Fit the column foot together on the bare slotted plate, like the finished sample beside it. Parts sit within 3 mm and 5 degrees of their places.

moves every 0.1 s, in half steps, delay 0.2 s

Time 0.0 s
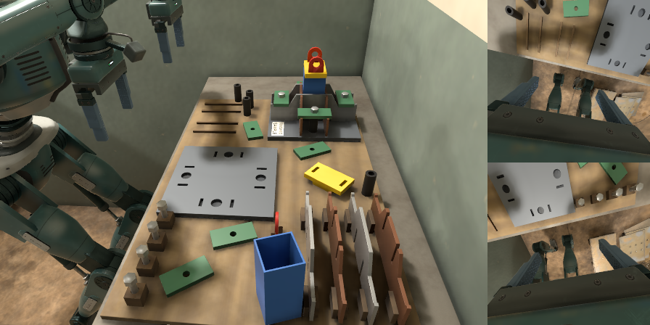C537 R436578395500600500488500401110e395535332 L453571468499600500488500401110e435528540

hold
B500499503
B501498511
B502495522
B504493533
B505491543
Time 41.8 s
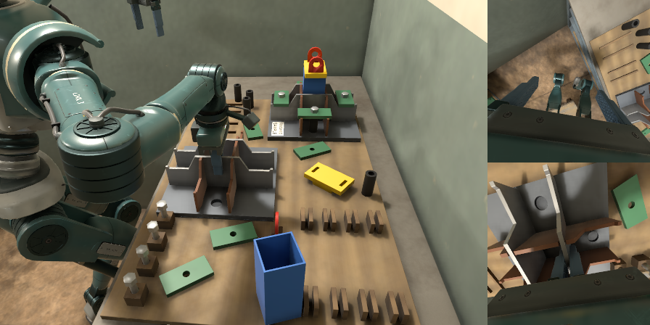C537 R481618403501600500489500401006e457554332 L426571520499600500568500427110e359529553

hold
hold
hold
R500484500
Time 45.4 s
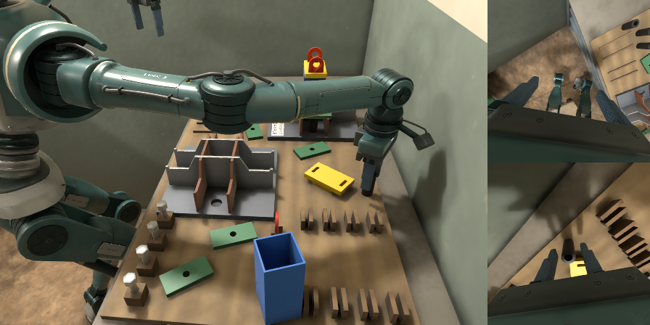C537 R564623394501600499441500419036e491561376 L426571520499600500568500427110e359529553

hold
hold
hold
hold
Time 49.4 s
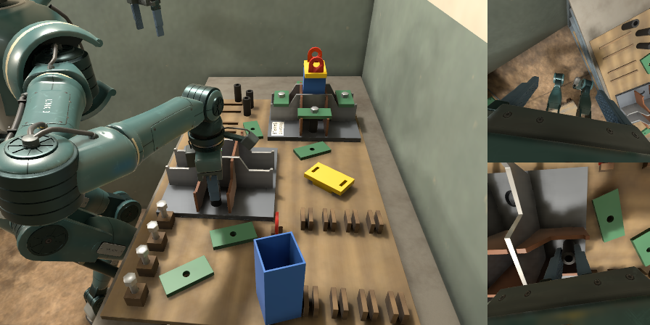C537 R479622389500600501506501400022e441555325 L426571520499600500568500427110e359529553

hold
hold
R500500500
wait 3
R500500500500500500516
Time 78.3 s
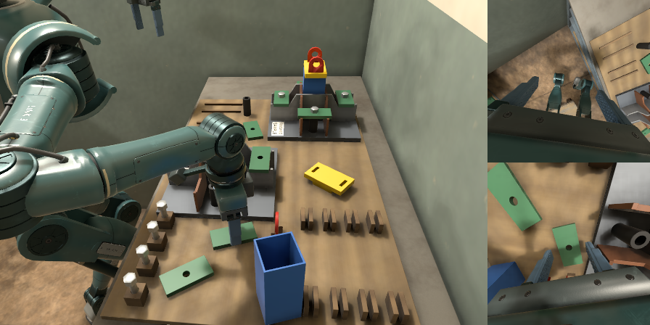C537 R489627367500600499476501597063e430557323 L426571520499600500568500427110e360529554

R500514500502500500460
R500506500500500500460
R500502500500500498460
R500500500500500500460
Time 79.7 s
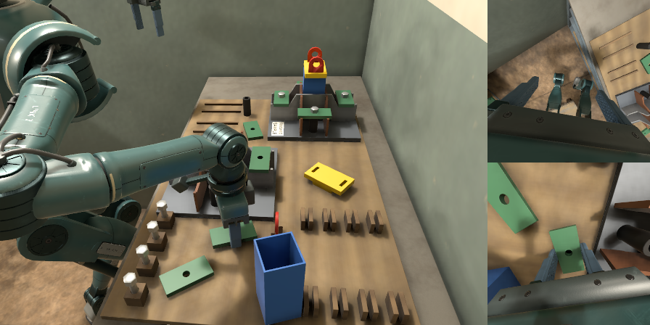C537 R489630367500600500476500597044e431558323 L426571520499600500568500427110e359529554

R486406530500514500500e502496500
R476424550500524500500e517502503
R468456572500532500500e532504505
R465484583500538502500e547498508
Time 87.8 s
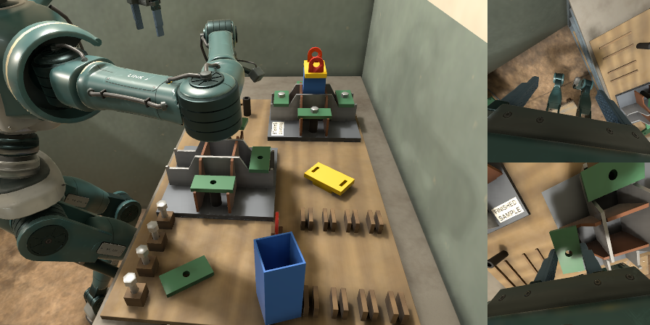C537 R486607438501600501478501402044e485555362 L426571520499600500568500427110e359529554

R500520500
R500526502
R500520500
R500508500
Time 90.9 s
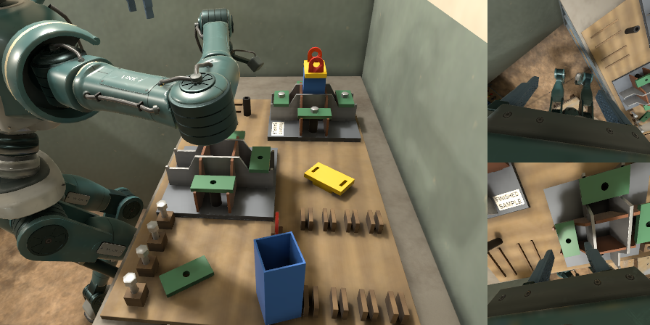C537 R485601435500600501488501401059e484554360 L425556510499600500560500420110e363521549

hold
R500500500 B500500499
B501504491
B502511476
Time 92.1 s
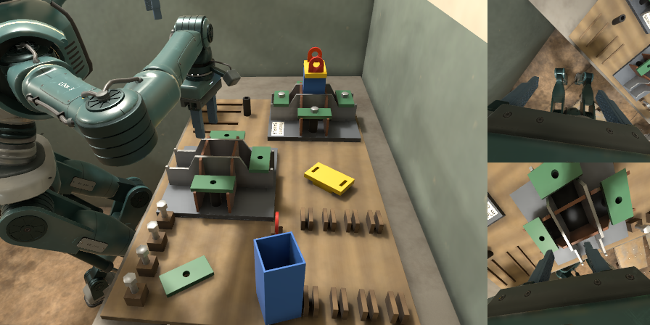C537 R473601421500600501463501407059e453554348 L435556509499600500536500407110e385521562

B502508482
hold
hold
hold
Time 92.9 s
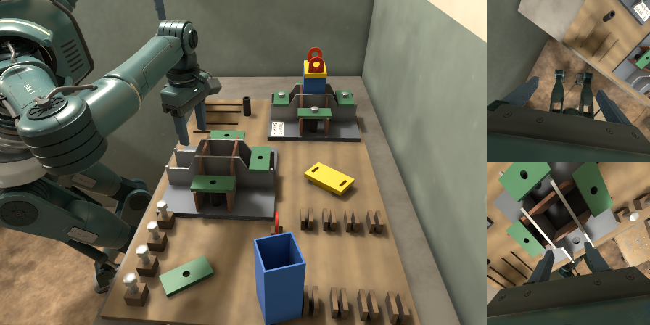C537 R468601415500600501453501412059e440554346 L439556507499600500526500403110e396521565

R510486529500506500486
R524490562500512500500
R537496598500518500500
R546500621500522500500
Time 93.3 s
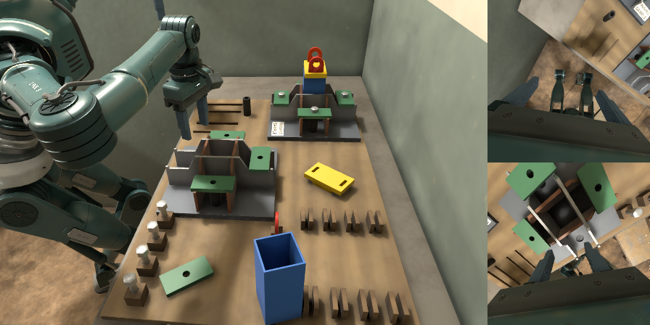C537 R470599422500600501449501414049e446553351 L439556507499600500526500403110e396521565

R550500628500524498500
R551500632500524498500
R549502635500524498500e553492632
R549502635502524500500e539490635
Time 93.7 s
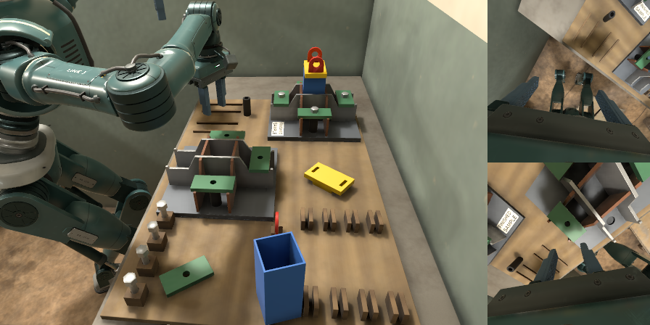C537 R481599449501600500435500424045e463553377 L439556507499600500526501403110e396521565

R551500632502524498500e525492636
R550500630502524498500e511492637
R547500625502522498500
R540504600502518498500
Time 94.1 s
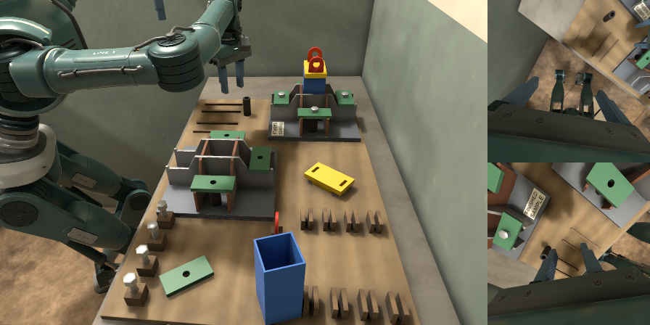C537 R491599477501600499423500437045e469551406 L439556507499600500526501403110e396521565

R527516568502512498500
R515544534502506500500
R508568510
R504564501
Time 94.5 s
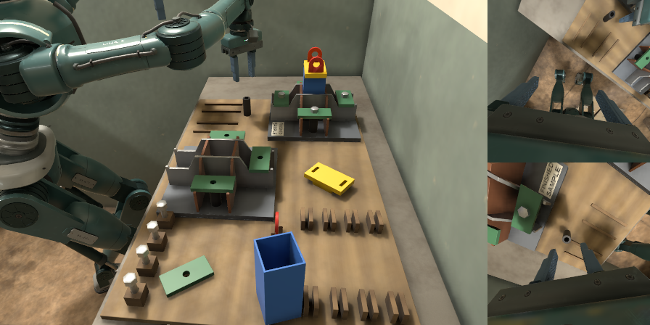C537 R497603493501600499417501444045e467552424 L439556507499600500526500403110e396521565

R502544500
R500520498
hold
R500500500
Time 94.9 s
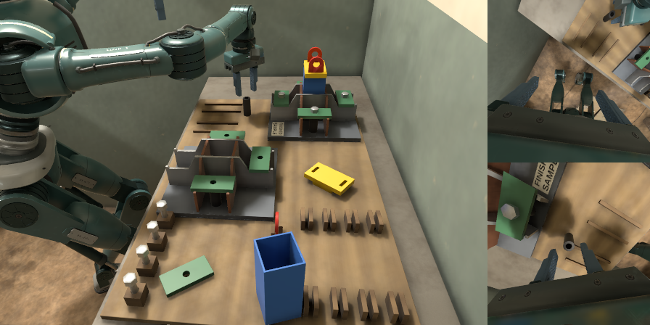C537 R498613493501600500417501444045e467557424 L439556507499600500526500403110e396521565

hold
hold
R500508500
R500518498
R502536498
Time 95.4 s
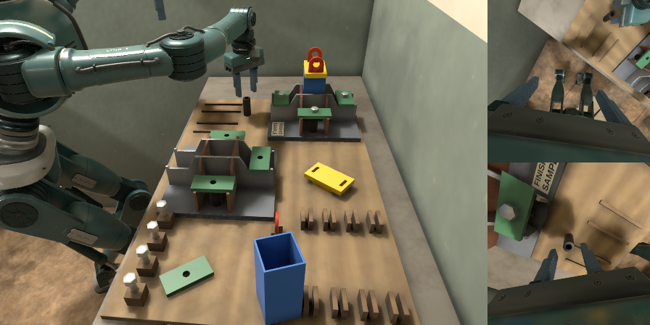C537 R498614493501600500417501444045e467557424 L439556507499600500526500403110e396521565

R502548500500502500500
R500540500
R500524500502500500460
R500510500502500500460
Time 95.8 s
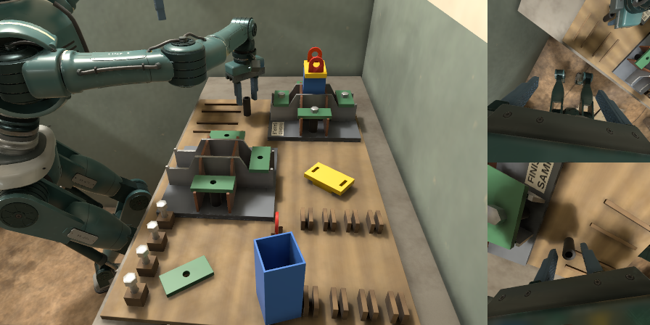C537 R498622493501600500417501445045e467562424 L439556507499600500526500403110e396521565

R500506500500500500460
R500502500500500500466
hold
hold
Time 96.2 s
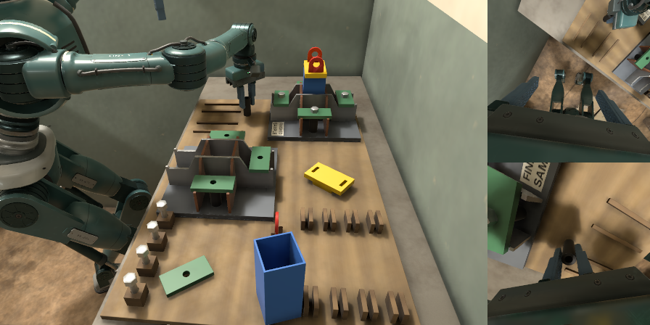C537 R498624493502600500417501445024e467562424 L439556507499600500526500403110e396521565

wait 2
R499484496
R496462489
R482428463500502500500
R467402433500504500500
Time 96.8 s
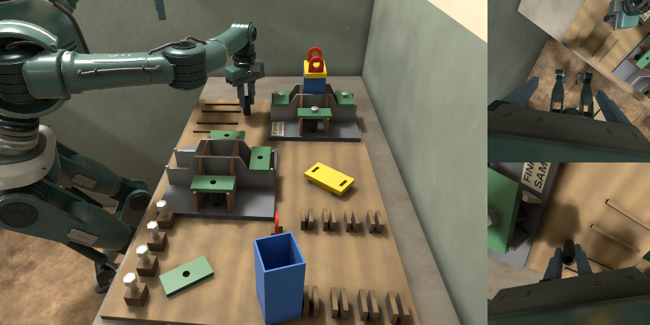C537 R497620492501600501417502445023e468561422 L439556507499600500526500403110e396521565

R455390405500506500500
R445398387498508500500
R442428379498508500500
R441462378498508502500
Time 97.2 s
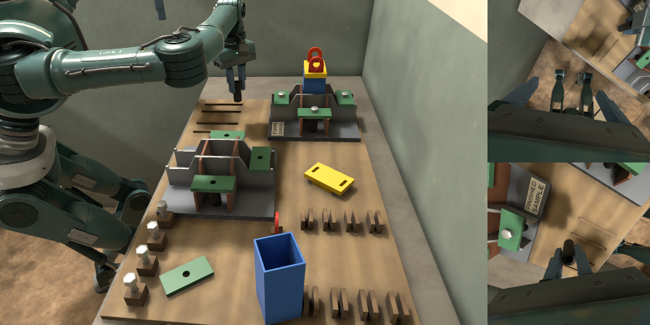C537 R490602477502600501415502448023e469553407 L439556507499600500526500403110e396521565

R441486378498508502500
R442496379498508502500
R442498379498506502500
R442500379498506500500
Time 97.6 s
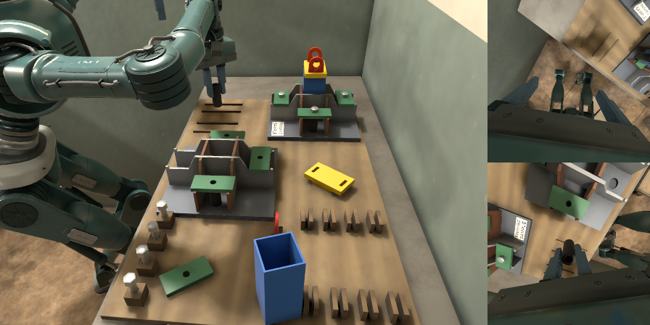C537 R476594448502600501411502454023e462550375 L439556507499600500526500403110e396521565

R442504381498508500500e421504388
R443512387498508502500e410502396
R454538408498506502500
R468568435498504502500
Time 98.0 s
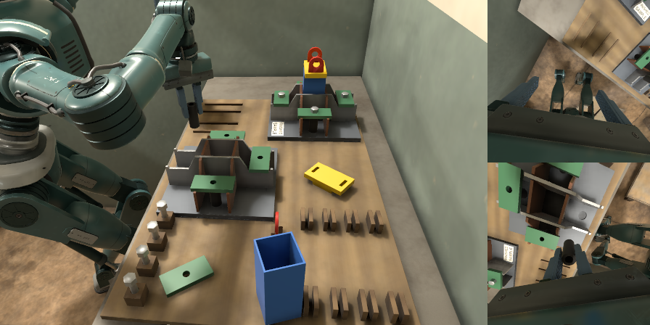C537 R465595426502600501409502458023e451552356 L439556507499600500526500403110e396521565

R484588464
R495590487500502500500
R500570498
R500544500
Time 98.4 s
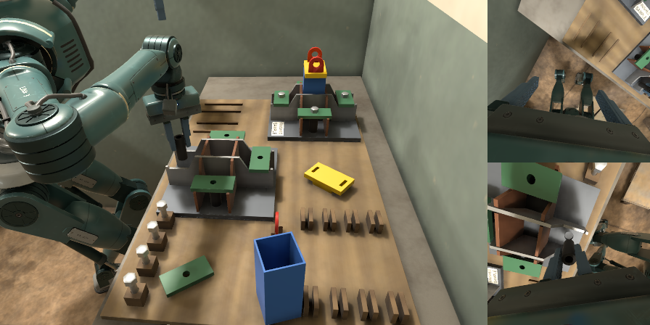C537 R459612414500600500408500460023e436556343 L439556507499600500526500403110e396521566

R500522500
R500508502
hold
R500500500
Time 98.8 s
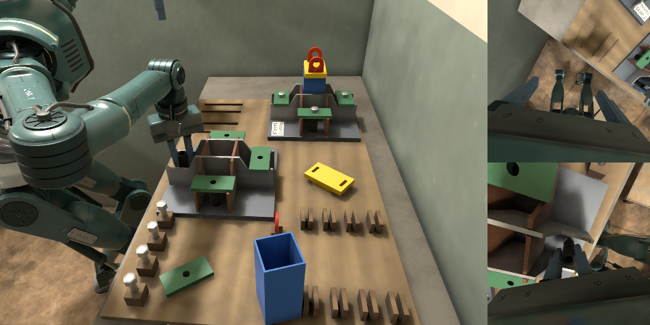C537 R459619414501600500408501460023e436557343 L439556507499600500526500403110e396521566

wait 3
R500500500
R500502500
R500510500
R500516500
R500514500
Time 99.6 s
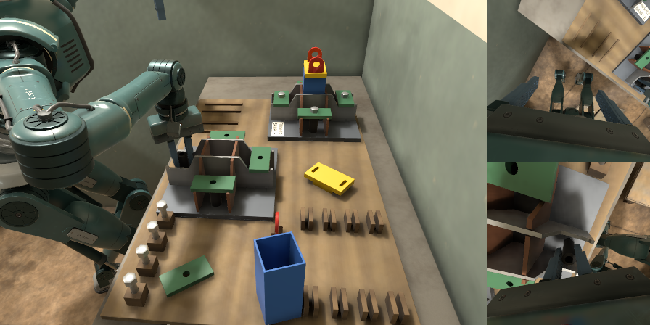C537 R459619414501600500408501460023e436557343 L439556507499600500526500403110e396521566

R500510500
R500508500
hold
R500502500
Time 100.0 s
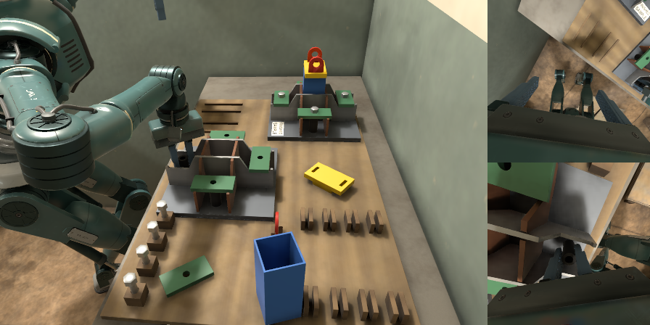C537 R459622414501600500408501460023e436558343 L439556507499600500526500403110e396521566

hold
hold
R500500500
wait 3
R500500500500500500515
hold
hold
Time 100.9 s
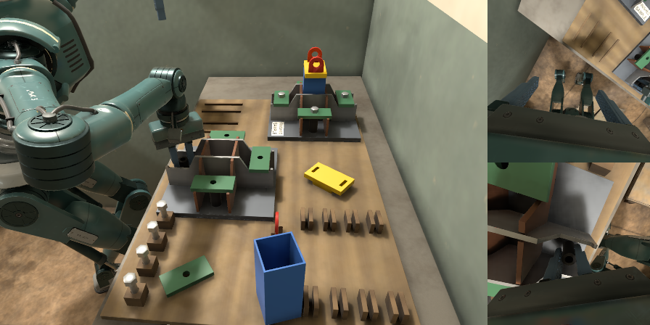C537 R459623414501600500408501460025e436558343 L439556507499600500526500403110e396521566

hold
hold
hold
R500484500
R500462498
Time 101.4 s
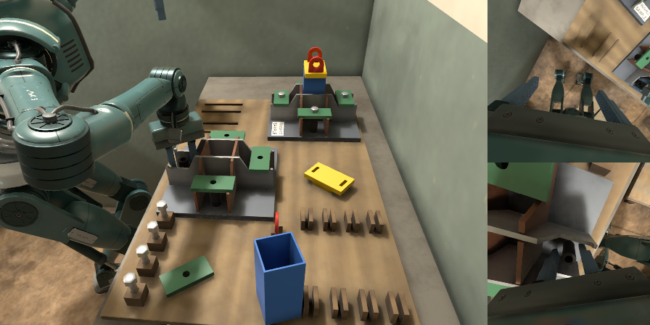C537 R459623414501600500408501460038e436558343 L439556507499600500526500403110e396521566

R501432494500502500500
R501410485500508500524
R503412458500526500500
R508430425498544500500
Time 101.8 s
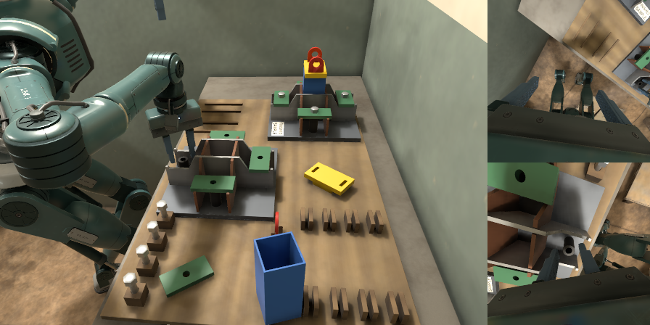C537 R459612413501600500408501462038e435556342 L439556507499600500526500403110e396521566

R512462395498562500500
R515488380500574500500
R518500372500578500500
R517500370500578500500e411504476
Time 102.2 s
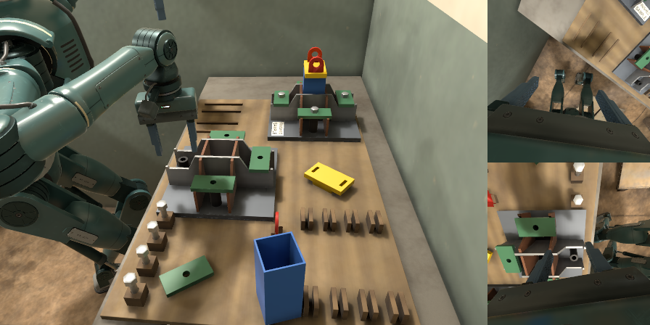C537 R461600396501600500400501497062e422554335 L439556507499600500526500403110e396521566

R517500370500578500500e425508483
R518502372498578500500e441504492
R517508376498576500500e456498495
R517518386498572500500e467498497
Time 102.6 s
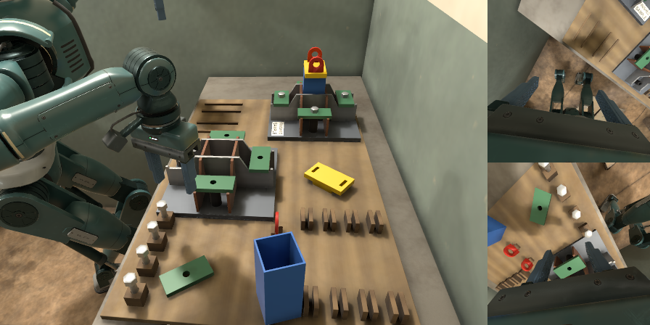C537 R465600364500600500419500559062e399555329 L439556507499600500526500403110e396521566

R514546413500554498500e479498498
R509578445498534498500e489500498
R505594474498516500500
R505594493
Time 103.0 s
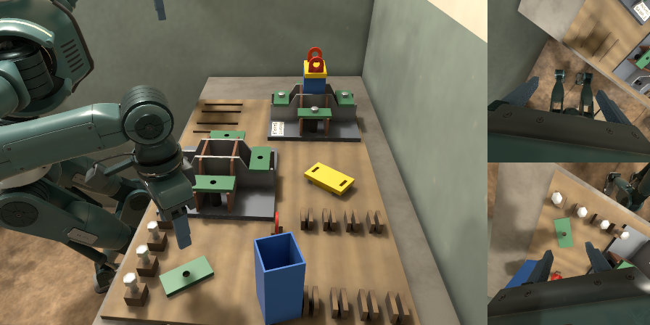C537 R467609345500600499450501587062e394554329 L439556507499600500526500403110e396521566

R502572500500500498500
R500546500
R500520502
R500506502
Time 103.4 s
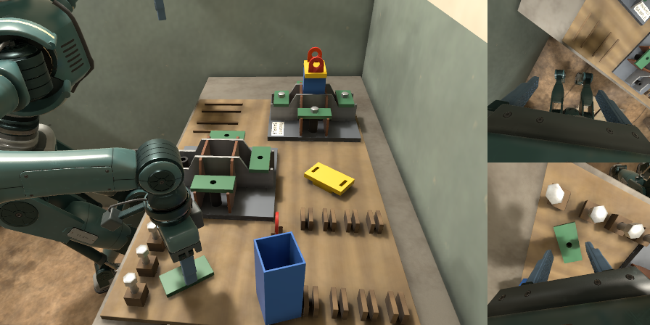C537 R468625344500600499452501588062e396554329 L439556507499600500526500403110e396521566

hold
hold
R500510502
R500522502
R500528502
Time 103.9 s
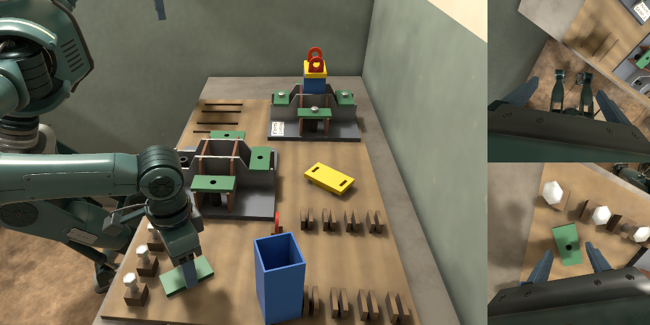C537 R468626344501600499452501588062e396553329 L439556507499600500526500403110e396521566

R500526500500500500460e506508499
R502516500500500500460
R502506500500500500460
R500502500500500500460
